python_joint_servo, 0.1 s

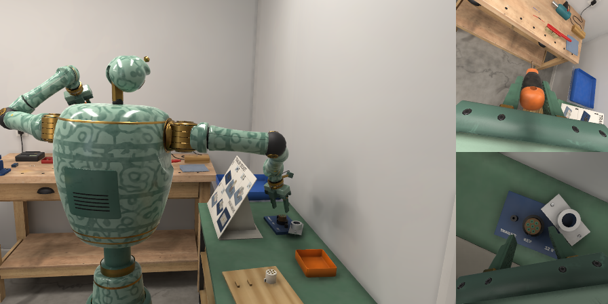R joints 86 84 -114 90 84 -53 -112, 404 -593 96, 27 -21 -94, -57 -82 1, 58. L joints 85 71 -36 130 132 -132 130, 402 328 489, 65 -1 -76, 38 -86 33, 32. Torso joints 430. Base. Camera -1176 -581 686, 97 15 -21, 16 -99 4
right.servo_j([1.498, 1.465, -1.984, 1.574, 1.460, -0.932, -1.961])
right.gripper.move(0.058)
left.servo_j([1.486, 1.232, -0.623, 2.272, 2.302, -2.301, 2.273])
left.gripper.move(0.032)
torso.move(0.430)
base.move(0.000, 0.000, 0.000)

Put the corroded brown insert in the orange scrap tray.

right.servo_j([1.488, 1.452, -1.987, 1.554, 1.462, -0.914, -1.970])
right.gripper.move(0.051)
left.gripper.move(0.000)
